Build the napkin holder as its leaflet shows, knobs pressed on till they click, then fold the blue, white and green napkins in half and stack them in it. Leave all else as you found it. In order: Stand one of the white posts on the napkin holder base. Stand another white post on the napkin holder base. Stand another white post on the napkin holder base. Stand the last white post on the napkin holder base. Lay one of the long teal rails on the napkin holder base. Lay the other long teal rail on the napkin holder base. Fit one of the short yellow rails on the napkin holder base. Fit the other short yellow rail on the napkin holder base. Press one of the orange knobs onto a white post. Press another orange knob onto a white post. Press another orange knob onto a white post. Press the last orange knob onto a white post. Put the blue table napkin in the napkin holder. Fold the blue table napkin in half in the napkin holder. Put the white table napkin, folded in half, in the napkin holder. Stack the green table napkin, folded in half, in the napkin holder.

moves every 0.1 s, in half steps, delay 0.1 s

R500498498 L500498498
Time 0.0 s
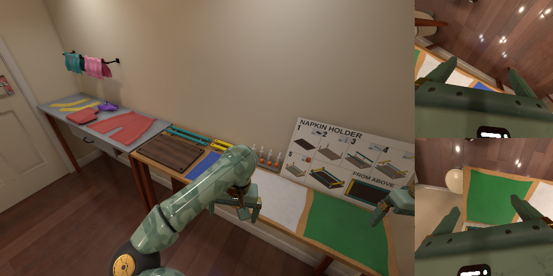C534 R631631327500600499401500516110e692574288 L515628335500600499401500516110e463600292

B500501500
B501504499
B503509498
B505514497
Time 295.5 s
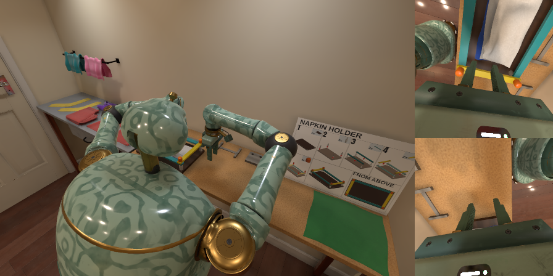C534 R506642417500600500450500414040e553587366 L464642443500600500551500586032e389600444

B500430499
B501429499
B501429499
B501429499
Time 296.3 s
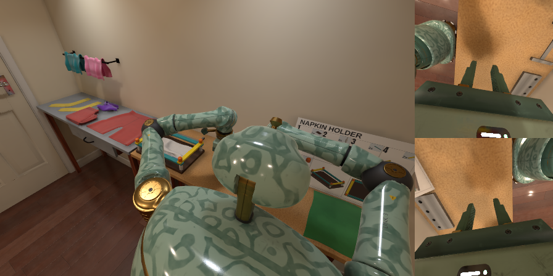C534 R557642386500600500449500414040e606587333 L515642412500600500551500586032e443600411

B501439500
B501443499
B500447499
B500452500
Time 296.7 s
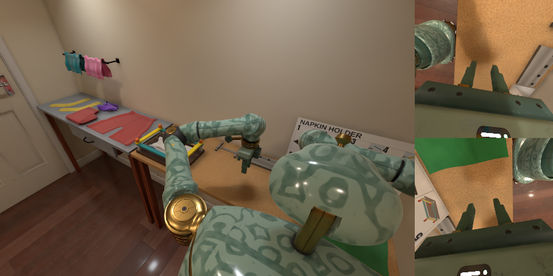C534 R583642370500600500449500414040e629587318 L541642396500600500551500586032e466600397

B501457500
B501463499
B500469499
B500475500
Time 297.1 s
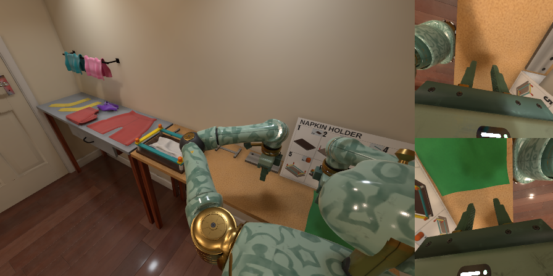C534 R599642360500600500449500414040e646587308 L557642387500600500551500586032e483600387

B500481500
B500488500
B500494500
hold
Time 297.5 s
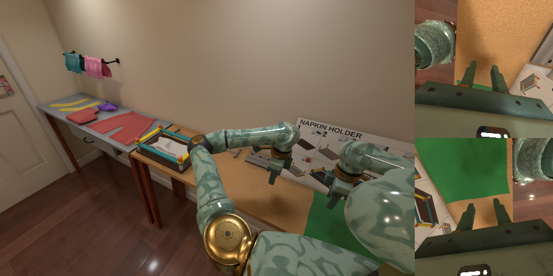C534 R605642356500600500449500414040e653587303 L563642383500600500551500586032e490600382

hold
hold
hold
R509504485 L508504487
R519508473 L519508473500500500503
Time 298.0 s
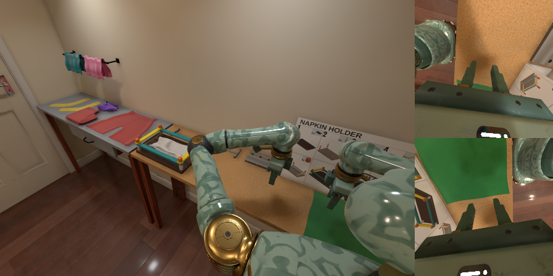C534 R605642356500600500449500414040e654587303 L563642383500600500551500586032e491600382

R534514457 L534514457
R541518446 L541518448
R544520442 L544520444500498500500
R544520441 L544520442500498500503
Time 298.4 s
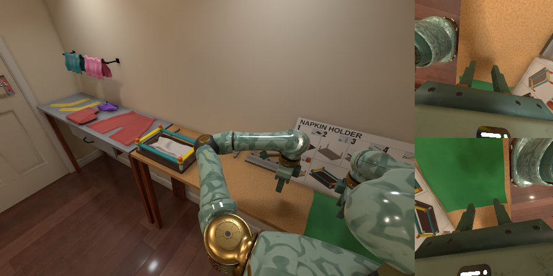C534 R611645348500600501449500414040e662588296 L569645374500600500551500586035e498600383

R542520440498498500500 L542520442
R544520441 L544520442
R544520442 L544520442
R544520442 L544520444500500500503
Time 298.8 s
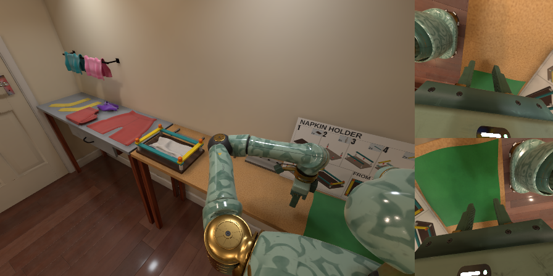C534 R620650336500600500449500414040e673591285 L578649363499600500551500586038e510600384

R544520441 L544520444
R542520444 L541518446498498498500e558512492
R534516455 L534514455e548514492
R524510467 L524510467
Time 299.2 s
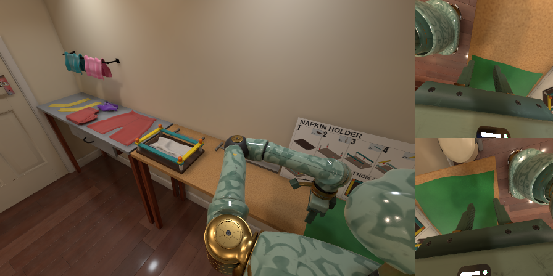C534 R631655322500600500450500414040e682596271 L589655349499600500550500587041e524602383

R511504484 L511506484
R503500494
hold
hold
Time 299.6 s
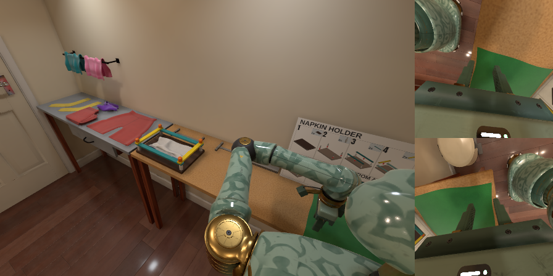C534 R634656318500600500450500414040e684597265 L592656345500600500550500587041e529603382

R500512490502498498497 L501512492502500498496
R501526482505498497500 L504526487505500497500
R502534486505500497500 L504534490504500499500
R501538496 L501538496
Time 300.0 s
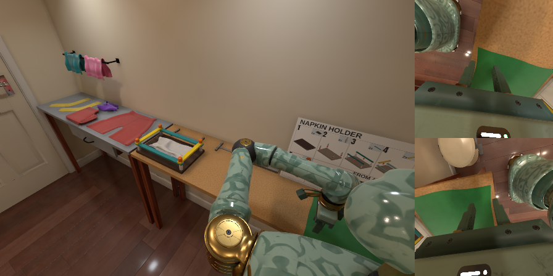C534 R634659316501600501450502413037e685599264 L593659344501600502550498587037e530604382

R498540500 L498538500
R498538500 L498536500
R500530500 L498530500
R500524500 L500524500
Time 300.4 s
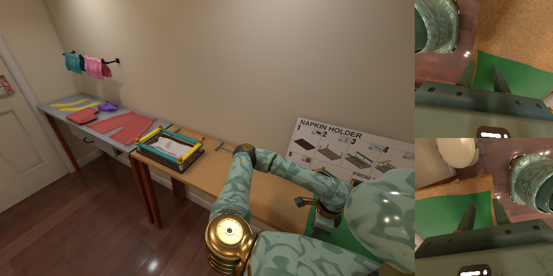C534 R634667315502600502450503413037e685605264 L593667344501600502550498587037e531610382

R498518498 L500518498
R500512498 L498512498
R500508500 L498508500
R500506500 L500506500
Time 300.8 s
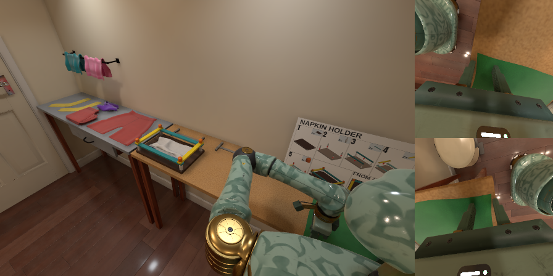C534 R634673315501600502450503413037e685608265 L593672343501600502550498587037e531614382

L500504500
hold
R500506500500500500497
R500506500500500500509
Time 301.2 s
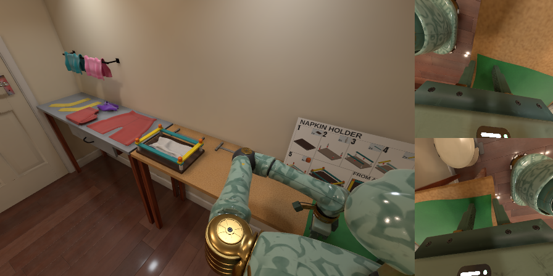C534 R634673315501600502450502413037e685608265 L593673343501600502550498587037e531614382

hold
hold
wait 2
R500506500502500500496 L500504498500500500496
R500504498502500500490 L498504498500500500492
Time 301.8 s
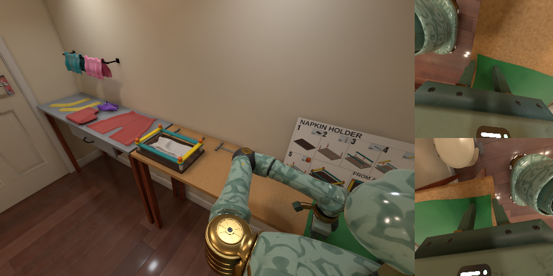C534 R634673315501600502450502413036e685608265 L593673343501600502550498587037e531614382

R500504500
R498506500500502500497 L498504498500500500495
R498506498 L497504495
R497506495500500500497 L497504495500500500496
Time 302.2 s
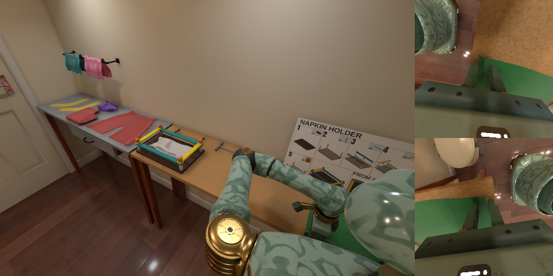C534 R634673315501600502450503413023e685608264 L593673343501600503550497587025e531614382

L497504495
L497504495
R497506495
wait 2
R497504495500500500496 L497504495498500502496
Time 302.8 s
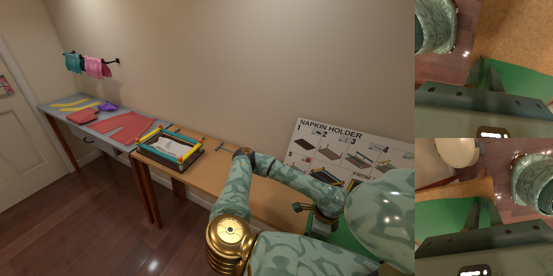C534 R634673315502600503450503413020e686608264 L593673343502600503550496587020e531614382

R495504493500500500490 L495504493498500502490
L495504493500500500500
R497504495500500502497 L497504495500500500497
R497504493 L497504495
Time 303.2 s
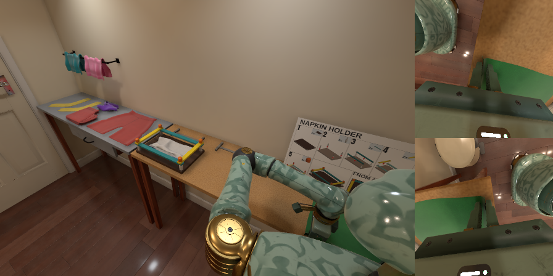C534 R634673314502600503450504413010e686608264 L592673342502600503550496587011e531614382

R497506493498500500497 L497504495500500502497
R497506495 L497504493e500510500
R497506495 L497504495
R497506495500502502500 L497504495498500500500
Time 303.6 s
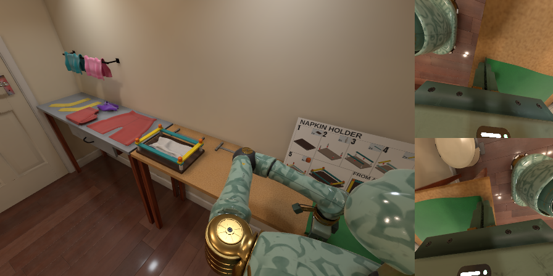C534 R634673314503600503451504413002e685608264 L592673342502600504550496587002e531614381

R497506495
hold
hold
hold
R498492498 L498490500500500500500
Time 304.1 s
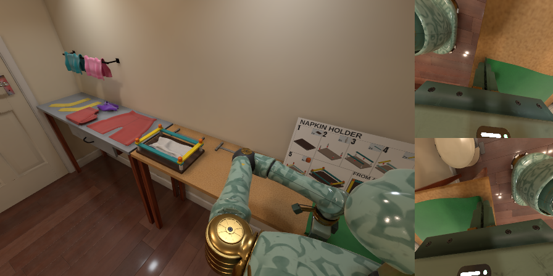C534 R633673314503600504450505414002e686608264 L592673342502600503550496587002e531615382

R500478500500500500500 L500476502502500500500
R507460509504500499500 L507460509504500499500
R510450516505498497500 L509450518504500499500
R514448523 L512448524504500499500
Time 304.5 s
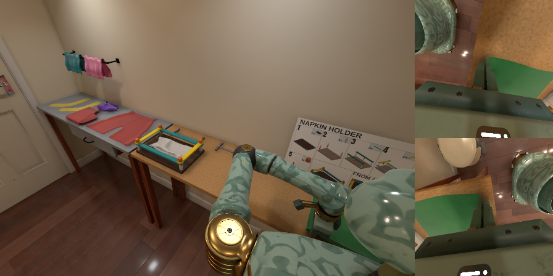C534 R634667315503600506450506414002e686605263 L593666343503600505550494586002e531610382

R517450529505500497500 L515450529505500497500
R517450529 L517452529505500497500
R517450529505500497500 L517450529505500497500
R515448529505500497500 L516448527505500497500
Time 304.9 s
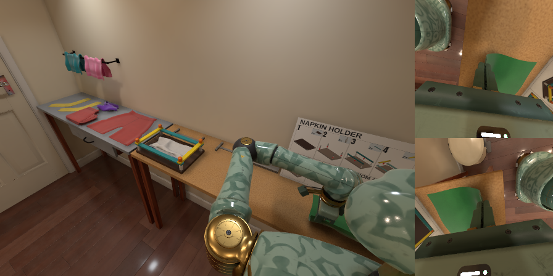C534 R638655321505600508450509414002e685598264 L596655350505600508550491586002e530602381

R516448527505500497500 L516448525504500499500
R516446525505500497500 L516448525506500499500e503474494
R514446523507500497500 L514446525507500497500
R512446522 L512446522505500497500
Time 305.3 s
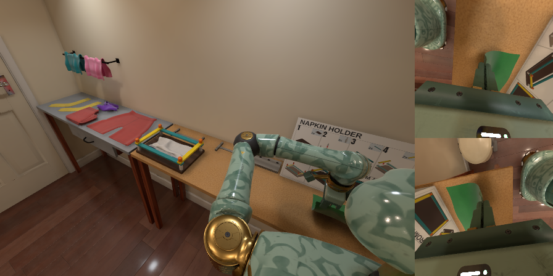C534 R642644328507599512451513414002e683592265 L600644356506599512550487586002e530595380

R511446520505500497500 L511446520505500497500
R509444518507500497500 L509444518507500497500
R506442513507500497500 L508442513507500497500
R504440513505500497500 L504440513507500497500
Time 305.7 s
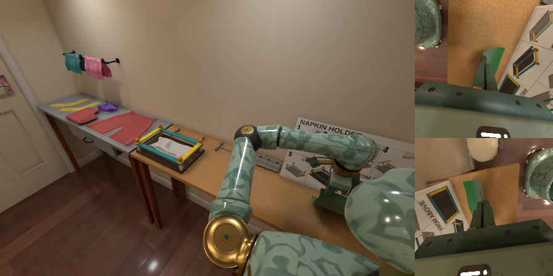C534 R644631332508598516451518415002e681586265 L603631360509598515549482585002e530588378

R502438514505500495500 L502438514507500497500
R500440514505500495500 L500440514505500495500
R496444510507500497500 L496444510505500497500
R488450510507500497500 L488450510507500497500
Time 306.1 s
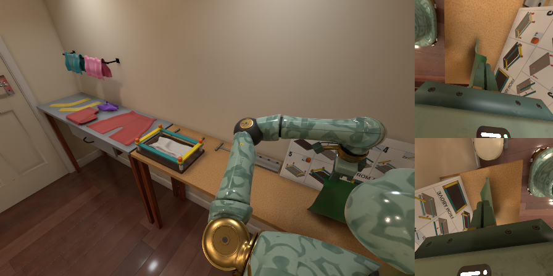C534 R645618335511597519452522415002e678579265 L603618363511597519549478584002e529580376

R482454511 L482454511
R471458517502500498500 L471460517502500498500e474486500
R460460522504500499500 L462462524504500499500e463492504
R453464527505500497500 L453464527504500499500
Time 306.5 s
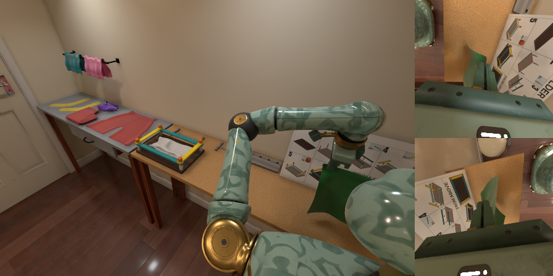C534 R640608339513597522452526416002e674572268 L598608367513597522548474584002e524575375

R448466530505500497500 L449466528504500499500
R448472530 L449474528
R451480528502500498500 L451480528502500498500
R451484526 L453482529
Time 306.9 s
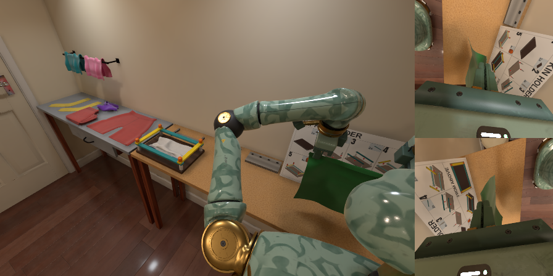C534 R629602345515596524452528417002e665565275 L587602373514596525548471583002e513573375

R451484526504500501500 L451484526
R451484528 L451486528502498500500
R451488528 L451488528
R448490530502500498500 L451490528502500500500
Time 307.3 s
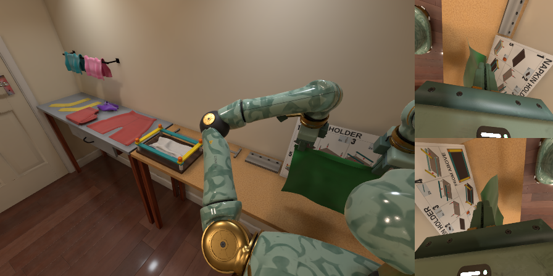C534 R619599351515596526452530417002e656562283 L578599379515595526548470583002e502574376

R451492528 L451492528
R460494524 L458494523
R471498517 L471496517
R485498508 L487498508
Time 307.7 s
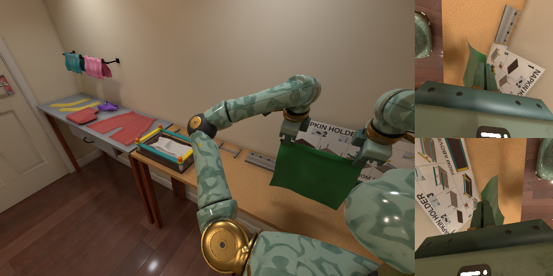C534 R609597357516595526452530417002e647560289 L567597385515595526548470582002e493576375

hold
hold
R500500498
L498500500500500498500
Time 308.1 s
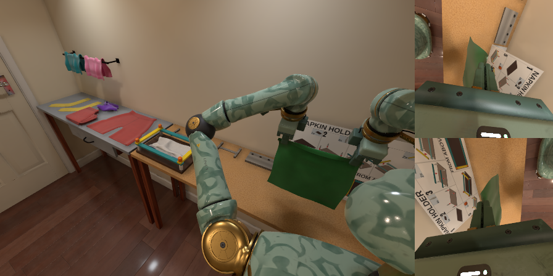C534 R607597358515595527452531418002e645559290 L566597386515595526548470582002e491576375

hold
hold
L500498498
hold
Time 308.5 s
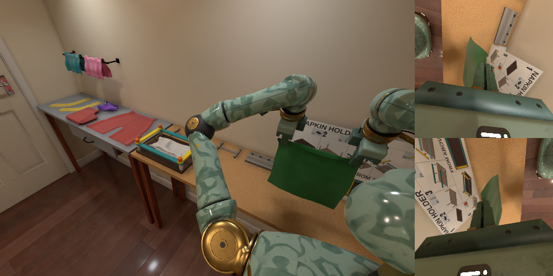C534 R607597358516595527452531418002e645560291 L565597387516595526548469582002e491577375

hold
hold
hold
hold
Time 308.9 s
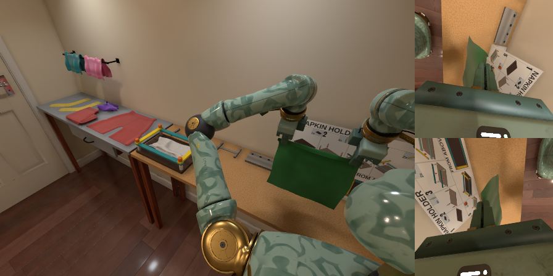C534 R607597358516595527452531418002e645560291 L565597387515595526548469582002e491577375

hold
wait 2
B500504500
B500509500
B500514500
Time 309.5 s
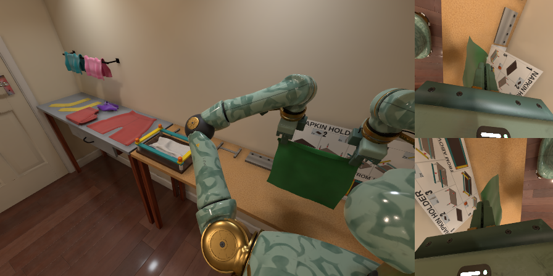C534 R606597359515595527452531418002e644560291 L565597387515595527548469582002e490577376

B500519501
B500524501
B499528501
B499533501
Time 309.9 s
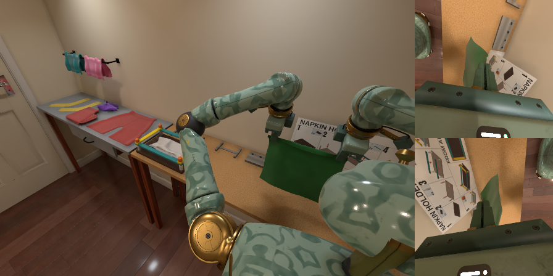C534 R598597364515595527453531417002e638560295 L557597392515595527547469583002e483577380

B500538501
B500541501
B500545501
B499548501
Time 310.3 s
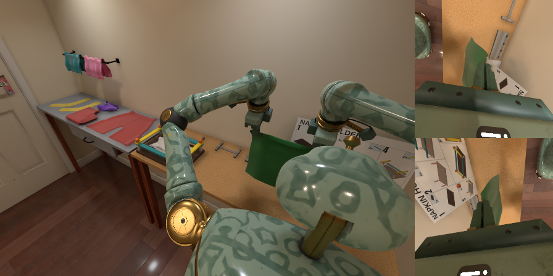C534 R583597373515595527453531417002e623560304 L541597401515595527547469583002e469577388

B499551501
B499555501
B500557501
B500558502
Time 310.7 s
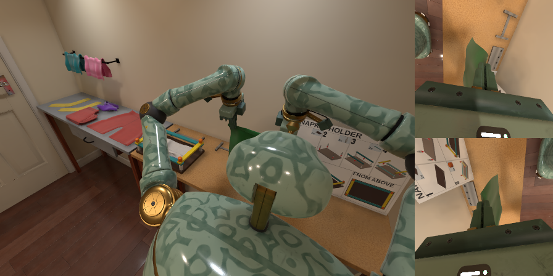C534 R563597386515595527453531417002e604560316 L521597413515595527547469583002e449577400

B499560502
B499561501
B499562501
B499563502
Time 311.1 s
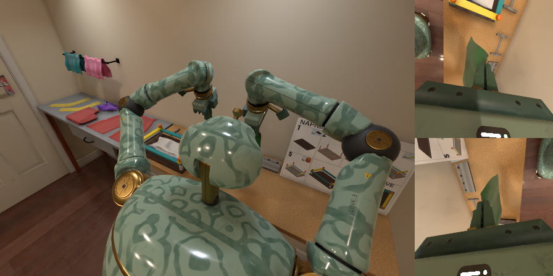C534 R539597400515595527454531417002e581560331 L497597427515595527547469583002e426577413

B499563502
B499562502
B500561502
B500560501
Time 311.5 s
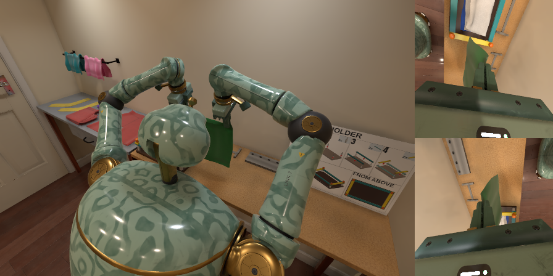C534 R514597415515595527454531417002e557560345 L472597442515595527546469583002e401577427

B499558501
B499557501
B499554501
B500551502
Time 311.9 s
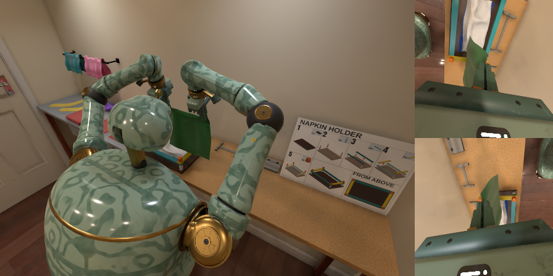C534 R492597428515595527454531417002e534560359 L450597455515595527546469583002e378577440

B500548502
B499544501
B499541501
B500537501
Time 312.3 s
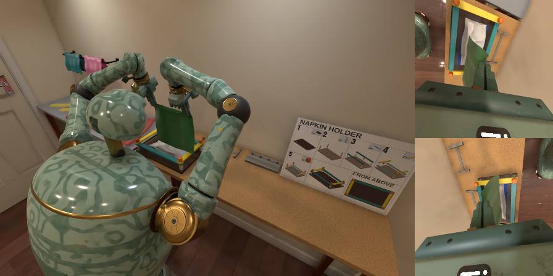C534 R474597439515595527455531416002e515560371 L431597466515595527545469584002e359577451

B500533501
B500529500
B500523500
B500518501
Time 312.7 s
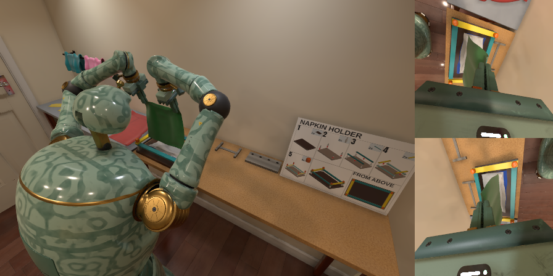C534 R462597445515595527455531416002e502560378 L420597472515595527545469584002e346577459

B500514501
B500509500
hold
hold
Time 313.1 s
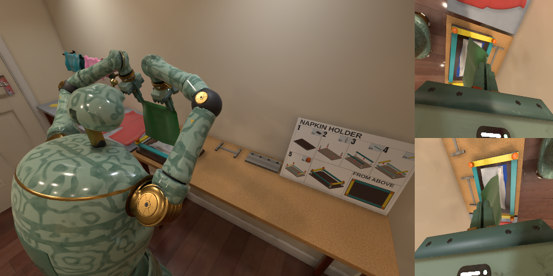C534 R456597449515595527455531416002e497560382 L414597476515595527545469584002e340577462

hold
hold
hold
hold
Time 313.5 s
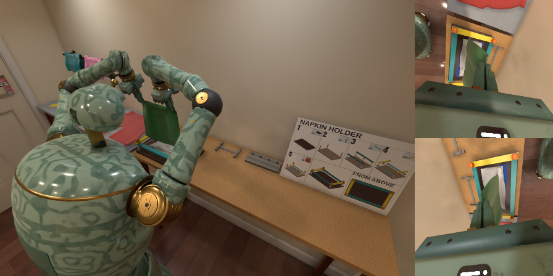C534 R457597449515595527455531416002e497560382 L414597475515595527545469584002e340577462

hold
hold
hold
R503498494 L503498494
R506498487498502500500 L506500489498502500500
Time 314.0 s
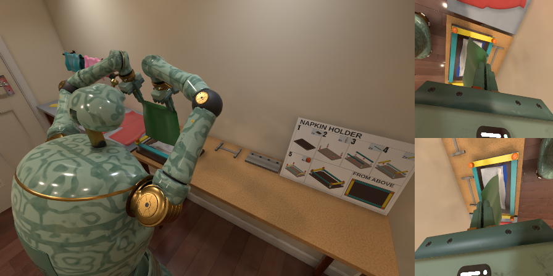C534 R457597449515595527455531416002e497560382 L414597475515595527545469584002e340577462

R507498481 L511500484
R508500479498502500500 L511502482498502500500
R506500479496502499500 L507504481498504500500
R501500480496502499500 L501504482496504499500
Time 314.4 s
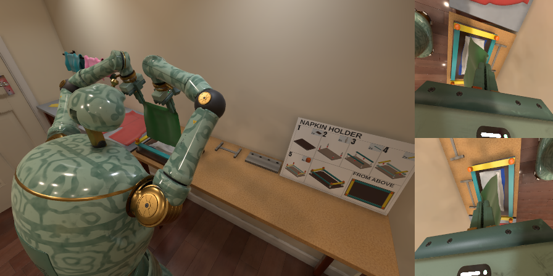C534 R459597445515596525454530416002e499559379 L417597472515596525546471584002e342576462

R495504479496502499500 L497508483494500499500
R493508479496502501500 L495512481494500501500
R493512481493500503500 L495516483495500503500
R493514483493500503500 L494518487495500503500
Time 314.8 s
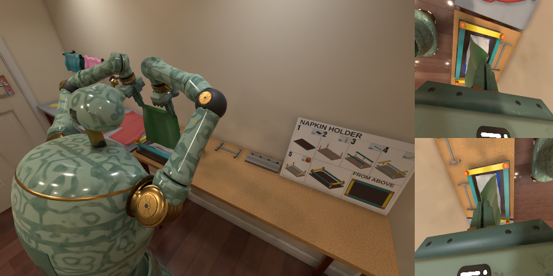C534 R458599440515596522453527416002e500558378 L416600468515597521547474584002e341576462

R494516487496500501500 L494518489496500501500
R493518491496500501500 L495518491496500501500
R495518493 L497518493496500501500
R497520493498500502500 L497518495
